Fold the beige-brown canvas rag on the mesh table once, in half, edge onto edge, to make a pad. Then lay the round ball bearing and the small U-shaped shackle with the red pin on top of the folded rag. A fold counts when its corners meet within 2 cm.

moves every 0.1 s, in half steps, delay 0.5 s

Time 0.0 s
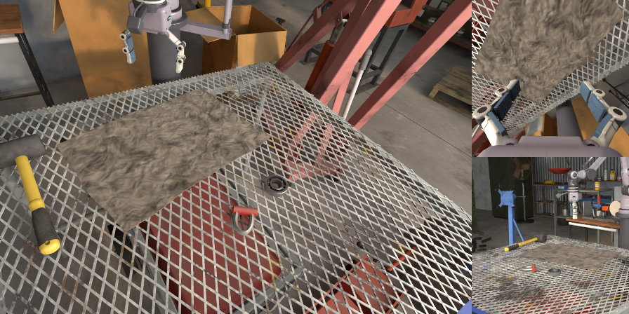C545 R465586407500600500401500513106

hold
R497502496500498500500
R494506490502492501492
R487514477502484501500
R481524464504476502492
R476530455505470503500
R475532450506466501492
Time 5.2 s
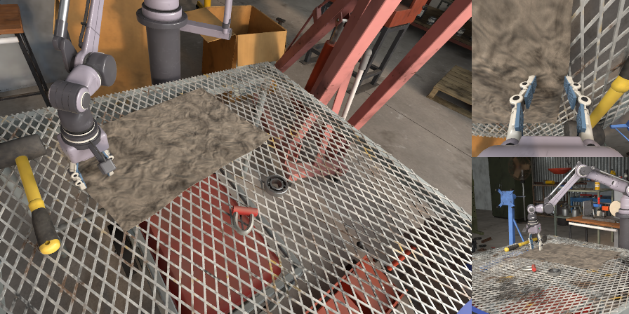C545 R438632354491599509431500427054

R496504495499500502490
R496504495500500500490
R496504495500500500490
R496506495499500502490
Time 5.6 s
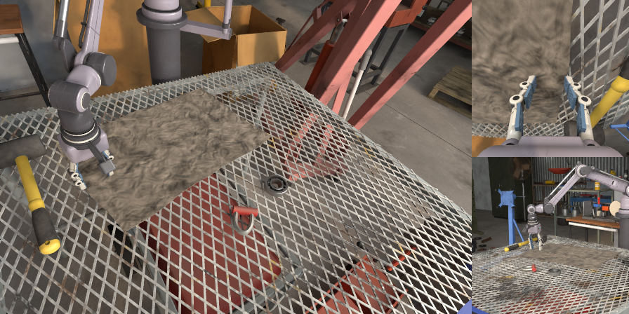C545 R438632354491599509431500427048

R496508495499500502490
R496510495500500500490
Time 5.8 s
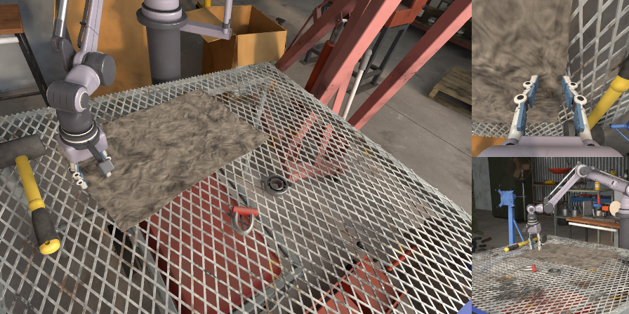C545 R437632353491599508431500427041

R495510497500500500490
R496506498499502502491
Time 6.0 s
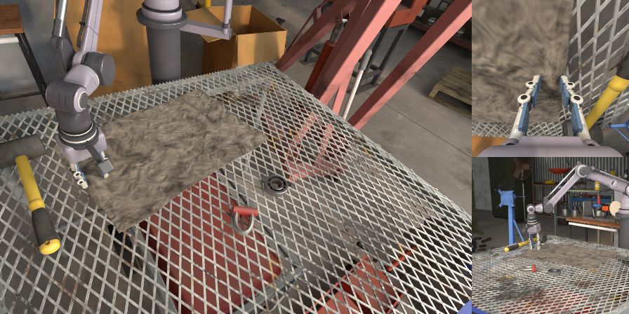C545 R437631353491599509431500427033

R498504499499502502494
R500504500500500500495
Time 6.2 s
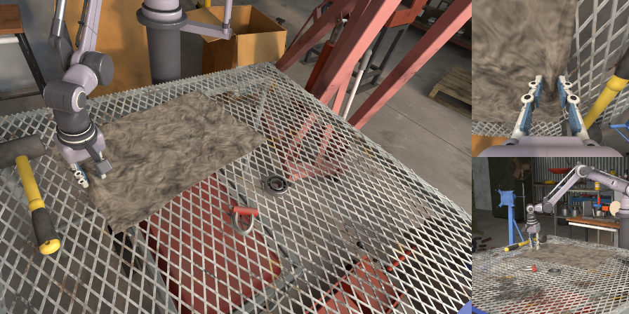C545 R437631352491599508432500427025

hold
hold
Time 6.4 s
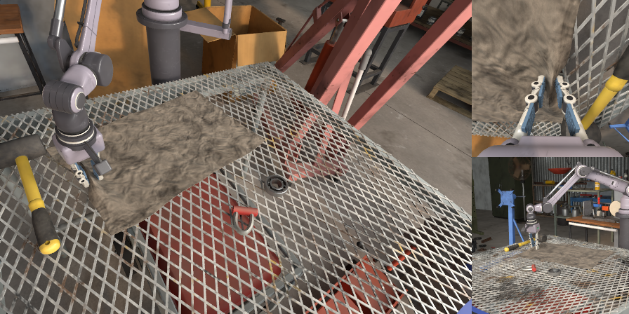C545 R436631352491599509432500427015

hold
R502502501
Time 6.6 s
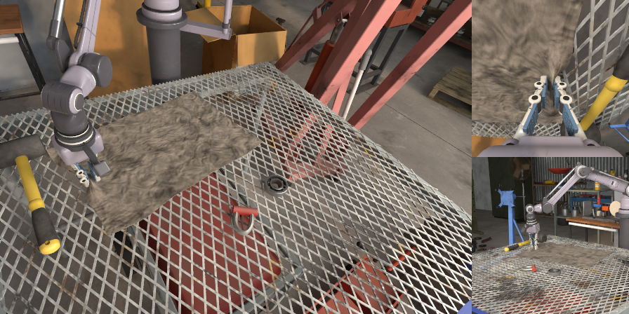C545 R436631352491599508431500428009

R502498501
R502494501
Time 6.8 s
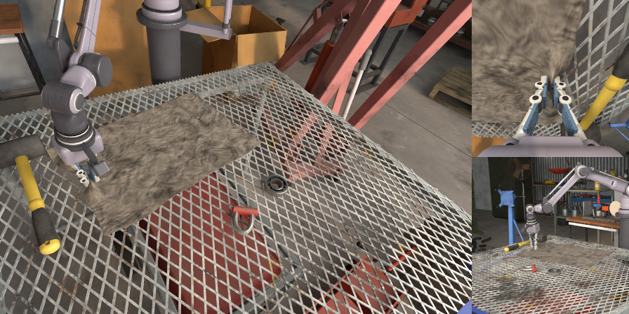C545 R436631352491599508431500427008

R500492500
hold
R500498500
hold
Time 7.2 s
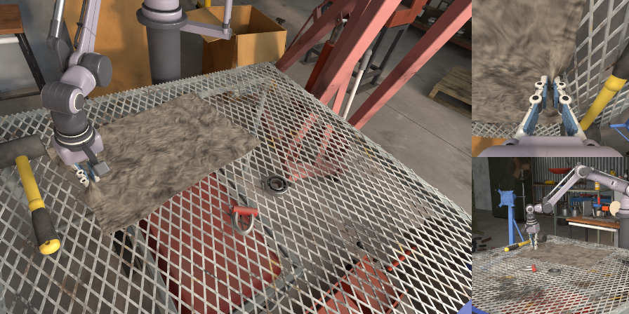C545 R436631352491599508431500427008

hold
hold
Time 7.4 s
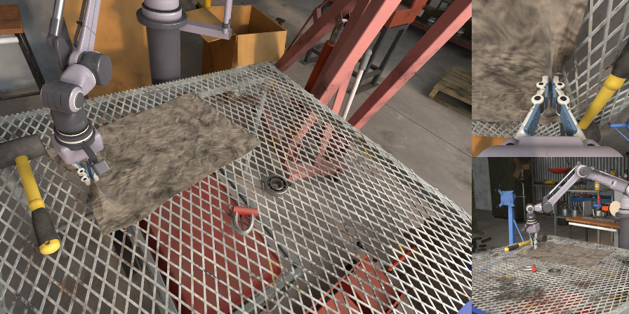C545 R436630352491599508431500427003

hold
hold
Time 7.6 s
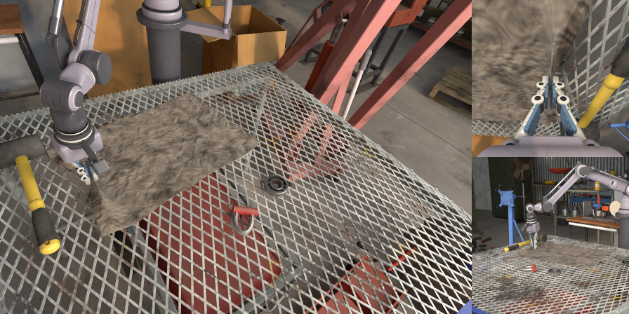C545 R436630352491599508431500427003

R504488505
R512474511
R523452521
R531432531
R541420538
R549418545502498501500
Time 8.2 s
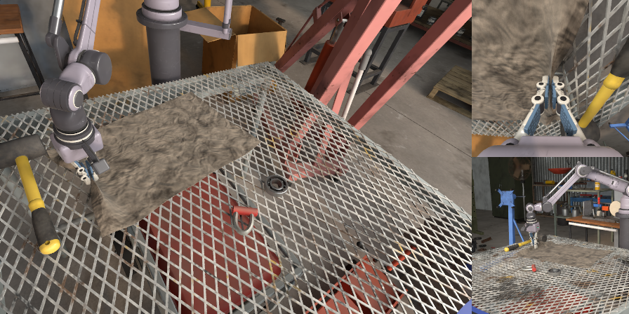C545 R437628353491599508431500427003

R551422553
R557430558
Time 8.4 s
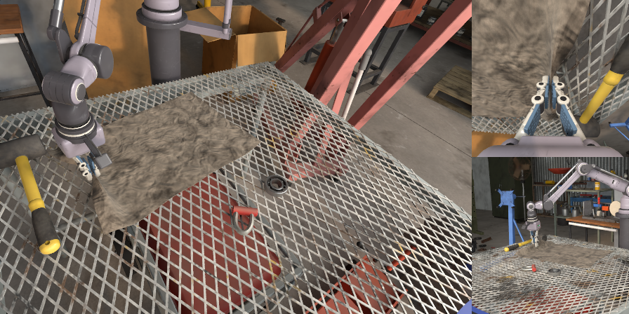C545 R438624354491599508431500427003

R561440563
R564448567
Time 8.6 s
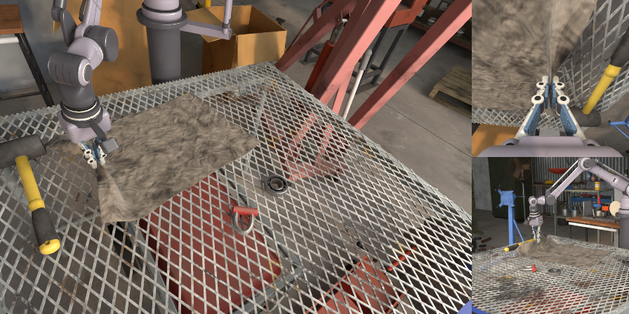C545 R443615359491599508431500427003

R568460571
R572474573500500500500
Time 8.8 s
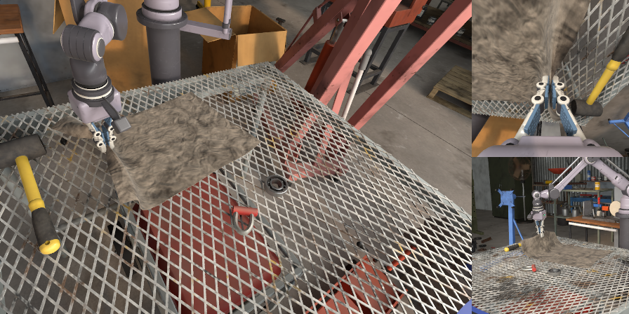C545 R448607364490599508432500427003

R573492576496500503500
R573508576495500504500
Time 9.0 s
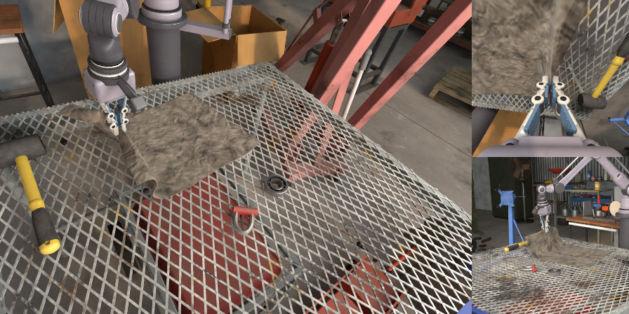C545 R457598373490599508432499427003

R571526575495500504500
R568540571496500503500
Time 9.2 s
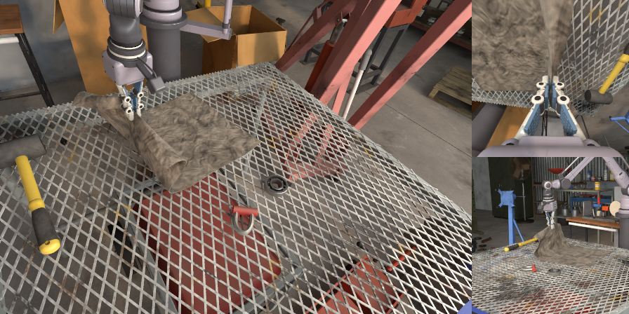C545 R462595379490599508432499427003

R563554564498502504500
R557564558498502504500
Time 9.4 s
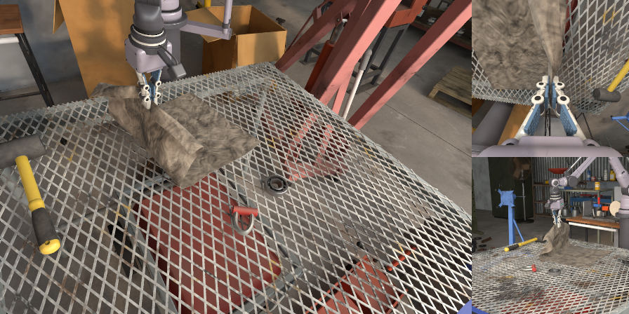C545 R470594388489599507432498427003

R553570554499500502500
R548572551499500502500
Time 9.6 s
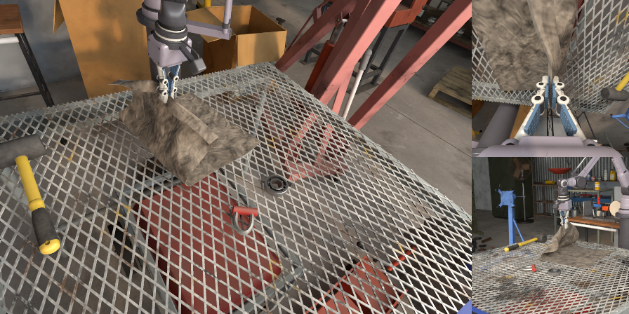C545 R478597396487599505432495427003

R542560543
R536546538
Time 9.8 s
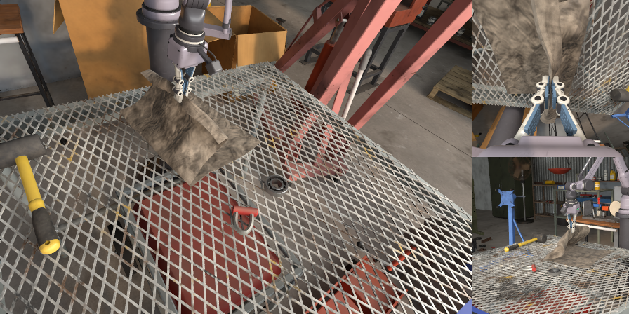C545 R485602403486599503432492427003

R529532530
R521520520
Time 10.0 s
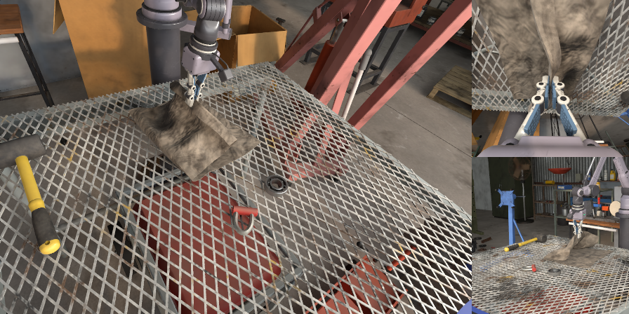C545 R490610409484599502432491427003

R510510510
R503502504
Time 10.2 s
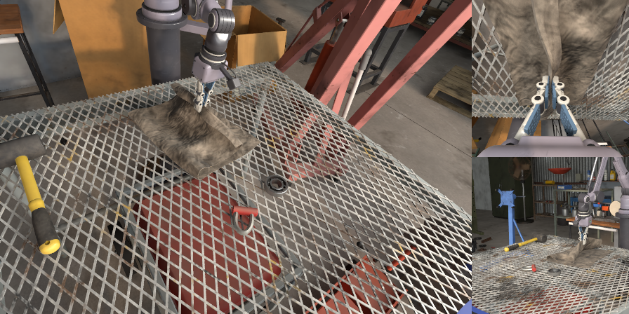C545 R495617414483599501432490428003

hold
hold
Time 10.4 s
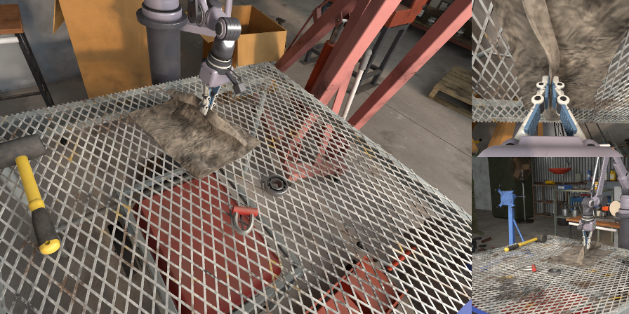C545 R498621418483599502432490428003

hold
hold
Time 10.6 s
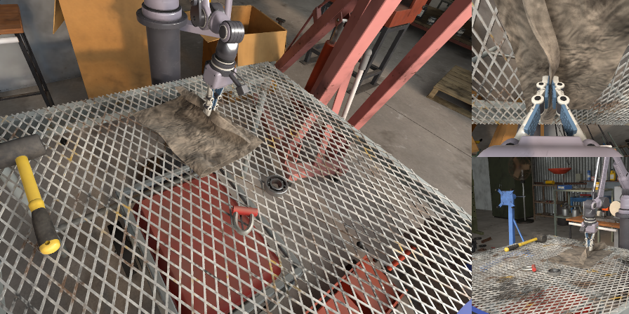C545 R500622419484599502432490428003

hold
hold
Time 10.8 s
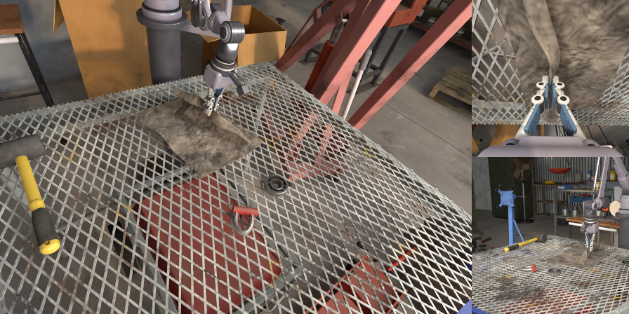C545 R500622419484599502432490428003

hold
hold
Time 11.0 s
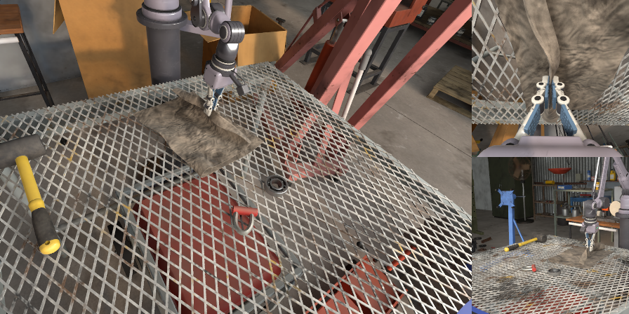C545 R500622419484599502432490428003

hold
hold
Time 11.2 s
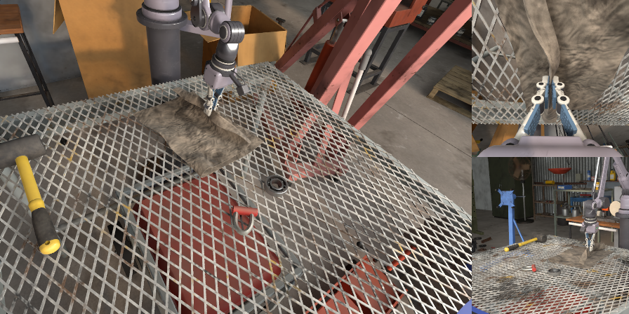C545 R500622419484599502432490428003

hold
hold
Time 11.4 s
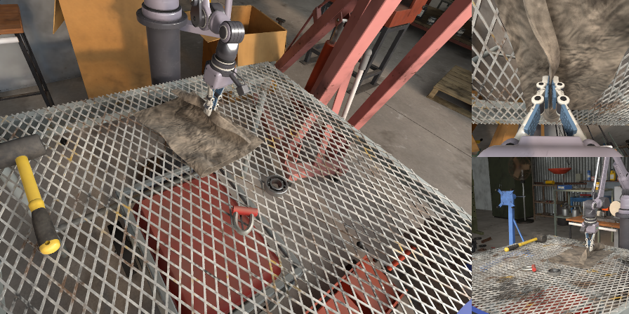C545 R500622419484599502432490428003

hold
hold
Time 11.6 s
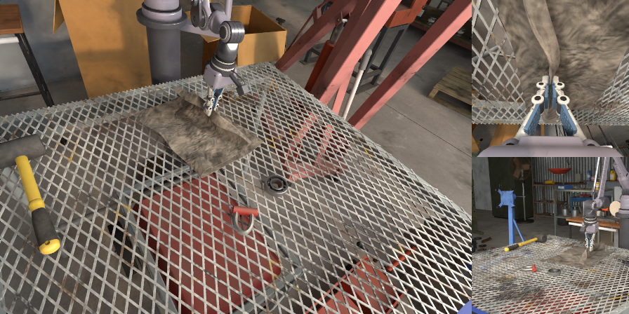C545 R500622419484599502432490428003

hold
hold
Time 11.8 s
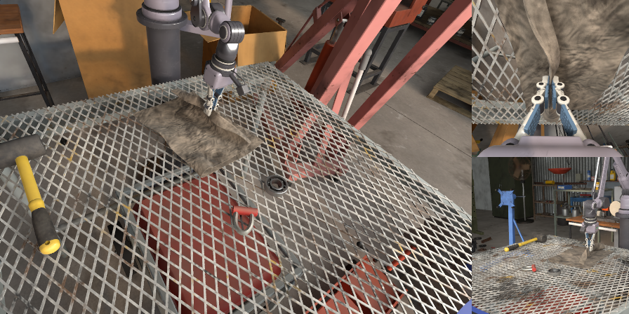C545 R500622419484599502432490428003

hold
R502500501500500500527
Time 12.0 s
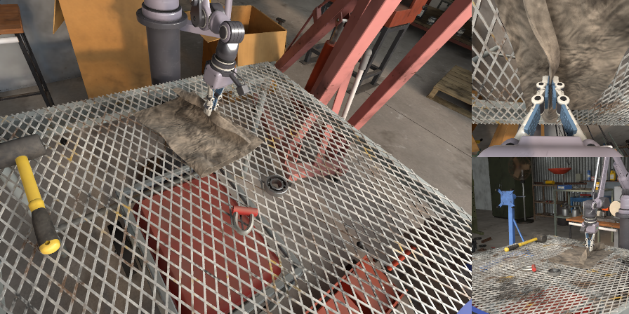C545 R500622419484599502432490428003

R504500505500500500540
R512500511500500500540
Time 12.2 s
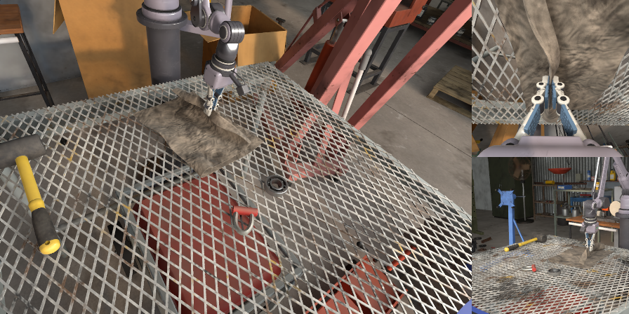C545 R500622419484599502432490428003

R517498518500500500540
R517486518500500500528
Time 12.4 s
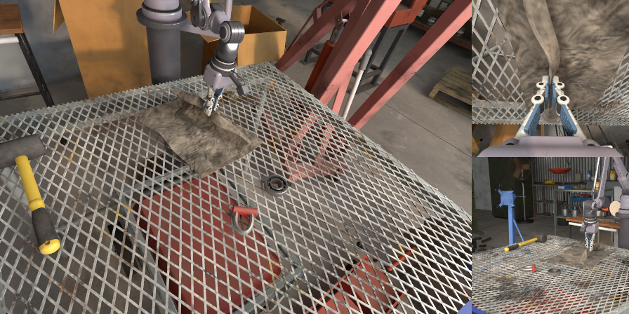C545 R500622419484599502432490428003

R514474517
R510480510
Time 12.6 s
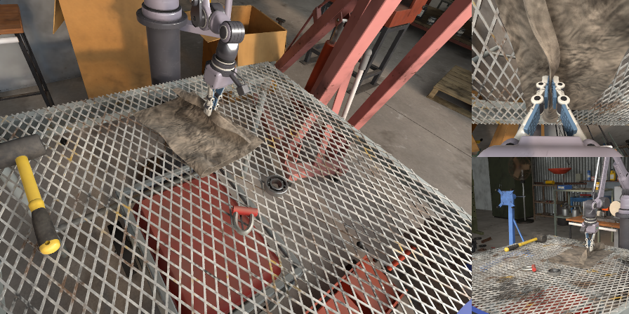C545 R500622420484599502432490428019

hold
hold
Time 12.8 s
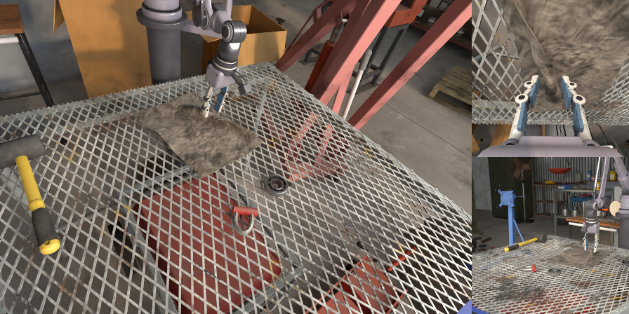C545 R502622422484599502432490428057

hold
hold
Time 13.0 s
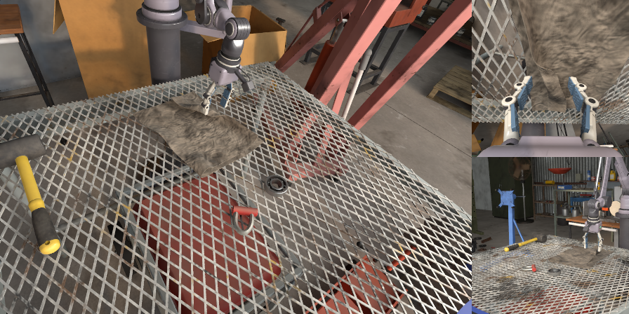C545 R504619423484599502432490428070

hold
hold
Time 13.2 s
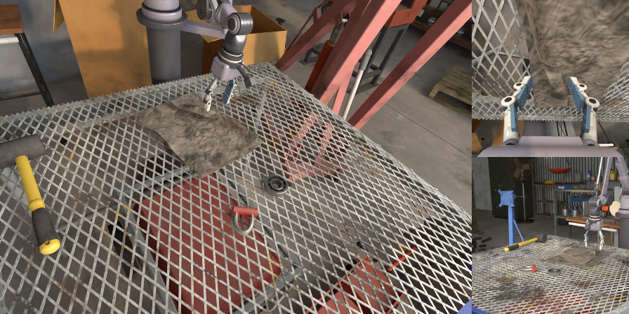C545 R504618424484599502432490428070

hold
hold
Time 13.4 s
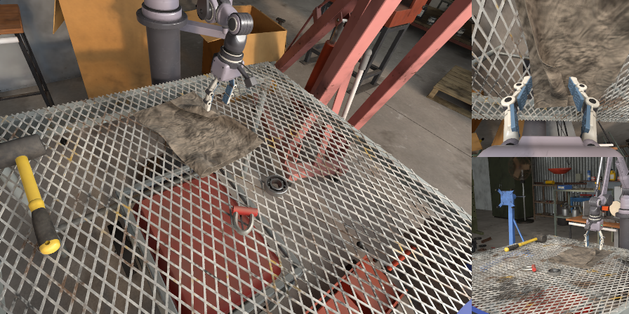C545 R504618424484599502432490428070

R491500495500500500493
R483500489503500499472
R469500477509500500500
R457500465511500501464
R450500462512500502500
R449504461514500503469
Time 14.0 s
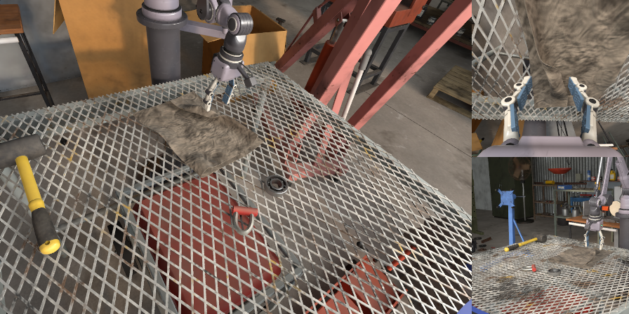C545 R504618424484599502432490428070

R456516464515500506500
R467532473514500508500
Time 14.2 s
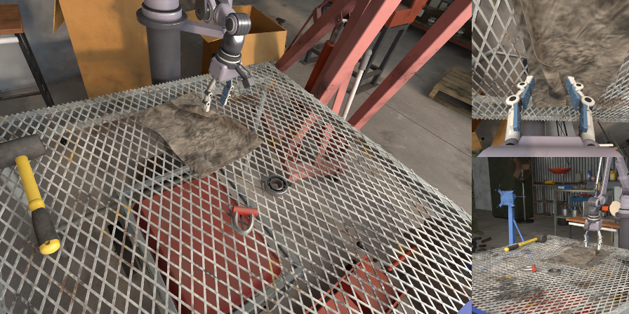C545 R501618422484599504432492427043

R490546493513500509500
R511550513512500511500
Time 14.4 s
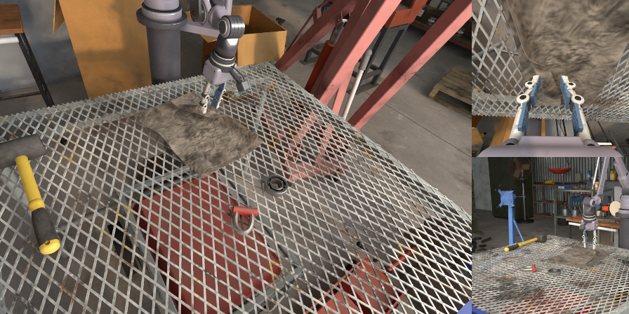C545 R496618418484598508432495427020

R529530530
R538508539
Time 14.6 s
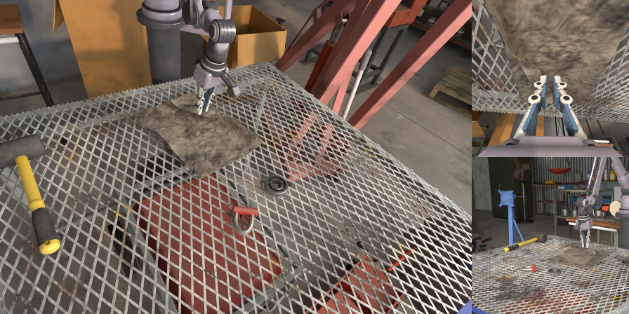C545 R490620413482597515432499427000

R542496543
R542492543
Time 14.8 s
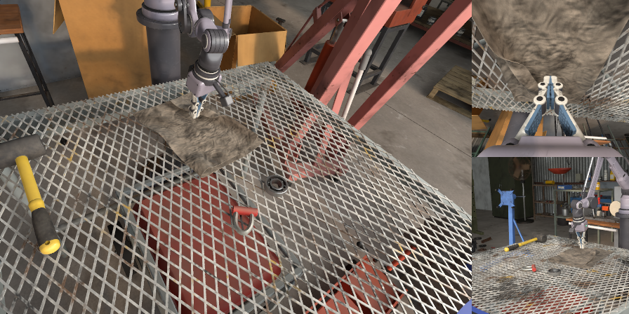C545 R488623411479596519432500427000

R542494543
R542500543
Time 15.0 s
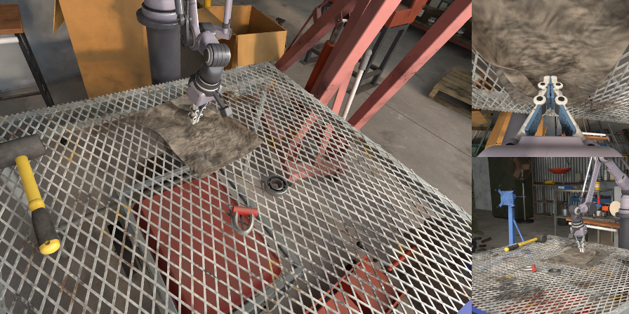C545 R490629413476594523432500427000

R541506543
R539512542
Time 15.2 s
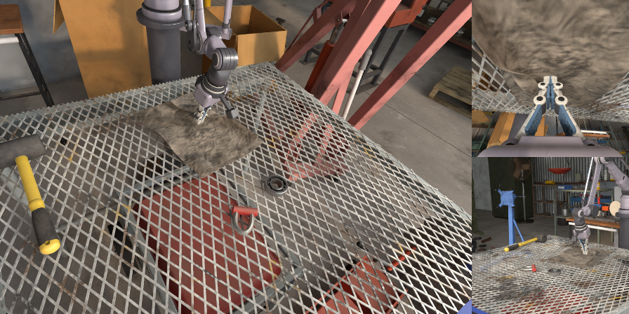C545 R495629418475594523432500427000

R539508542
R538494539
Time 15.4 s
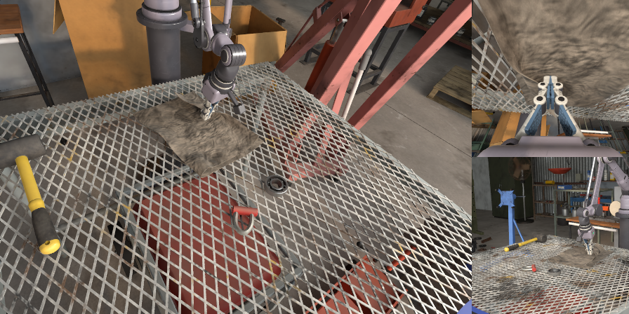C545 R499628423475594523432500427000

R526466528
R513444514
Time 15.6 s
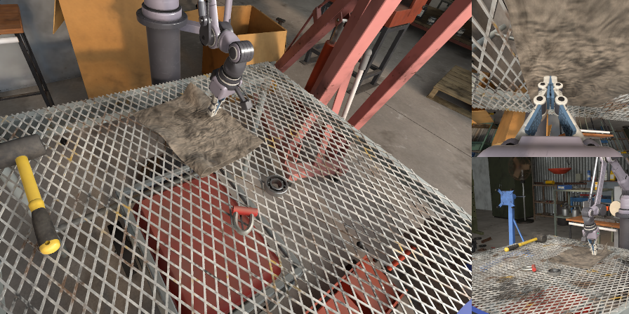C545 R504628428475594523432500427000

R506448506
R503466504
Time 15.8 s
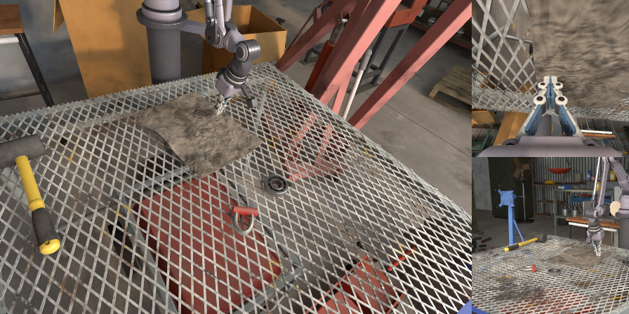C545 R508629432475594522432500427000

R500484500
R500494500
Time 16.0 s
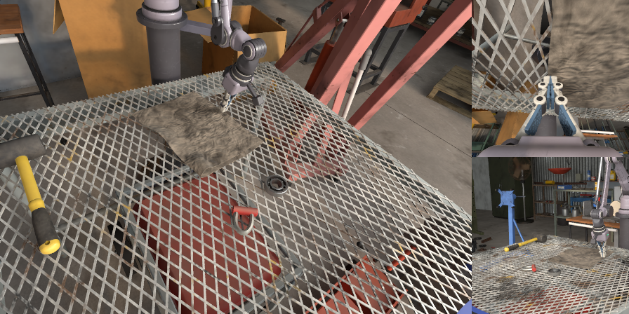C545 R512628436475594523432500427000

hold
R500500500
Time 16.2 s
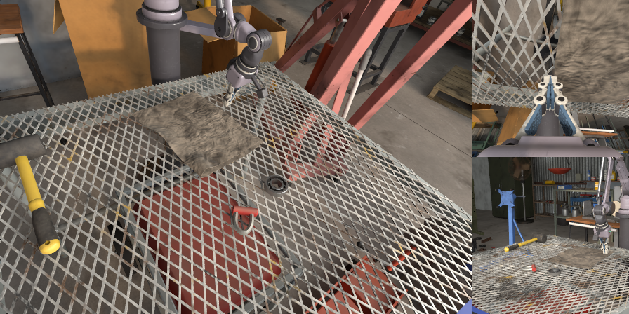C545 R513621437475594523432500427000

R501500498
R503490490
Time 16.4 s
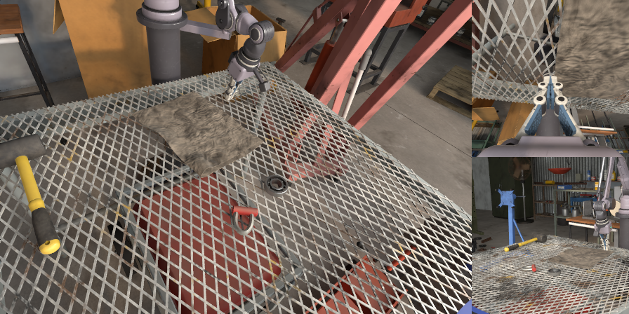C545 R513618438475594523432500427000

R509478480
R517466459
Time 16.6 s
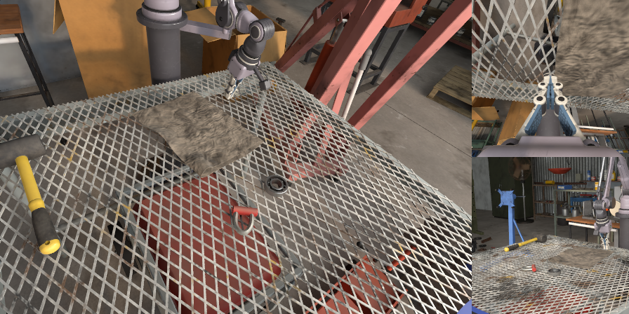C545 R513618438475594523432500427000

R527458437500500500515
R535464419496500495500
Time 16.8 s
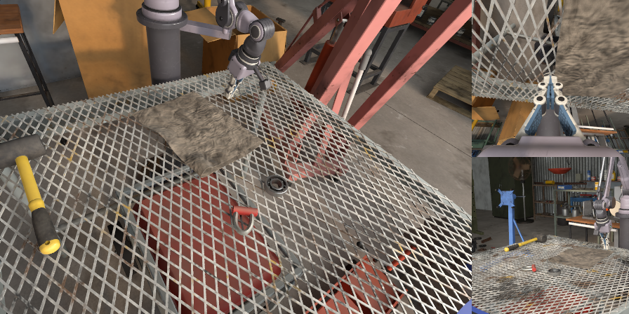C545 R513618437475594523432500427000

R542480407491500491529
R544498401490500490500
